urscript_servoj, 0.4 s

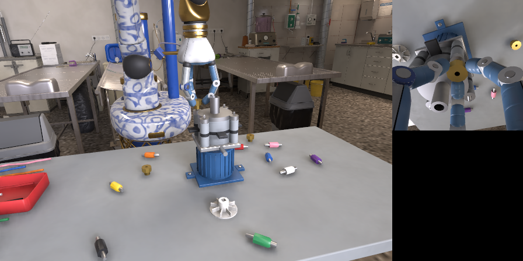R joints 15 21 42 99 -15 66 -100, 475 137 1005, -1 0 -100, -67 75 0, 24, tips 0 -20 147, 17 10 147, -17 10 147. Torso joints 494. Base. Camera 1085 -8 1160, -91 21 -36, 23 97 -3
servoj([0.2688, 0.3688, 0.7374, 1.7345, -0.2683, 1.1485, -1.7517])
rq_move(213)
set_thumb([0.000, -0.020, 0.147])
set_index([0.017, 0.010, 0.147])
set_middle([-0.017, 0.010, 0.147])
set_torso([0.494])
set_base([0.000, 0.000, 0.0000])

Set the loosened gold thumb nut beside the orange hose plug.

servoj([0.2705, 0.3697, 0.7407, 1.7366, -0.2706, 1.1463, -1.7649])
rq_move(245)
set_thumb([0.000, -0.008, 0.142])
set_index([0.003, 0.001, 0.140])
set_middle([-0.005, 0.003, 0.141])
set_base([0.000, 0.000, 0.0002])
